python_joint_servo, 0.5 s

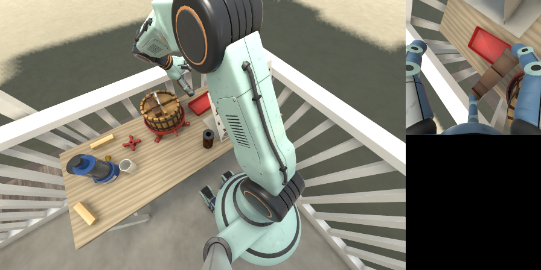R joints -9 27 87 -43 67 -64, 534 -71 252, 4 -61 -79, -5 79 -61, 142, tips 0 -88 143, 66 38 146, -66 37 146. Torso joints 246. Base. Camera 28 175 714, 39 -25 -89, -54 -84 0
arm.servo_j([-0.153, 0.471, 1.520, -0.747, 1.175, -1.119])
arm.gripper.move(0.142)
arm.move_thumb(0.000, -0.088, 0.143)
arm.move_index(0.066, 0.038, 0.146)
arm.move_middle(-0.066, 0.037, 0.146)
torso.move(0.246)
base.move(0.000, 0.000, 0.000)

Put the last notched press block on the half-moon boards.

arm.servo_j([-0.337, 0.494, 1.428, -0.682, 1.359, -1.004])
arm.gripper.move(0.129)
arm.move_index(0.050, 0.035, 0.149)
arm.move_middle(-0.049, 0.035, 0.150)
